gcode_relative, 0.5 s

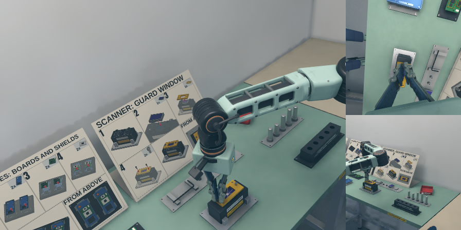R 472 112 99, 1 0 -100, 86 51 1, 6. Camera 27 461 793, 71 -41 -57, -59 -79 -16

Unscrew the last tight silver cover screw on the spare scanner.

G91 G1 X-0.2 Y0.0 Z0.3 A-0.3 B0.4 C63.4 S0.1
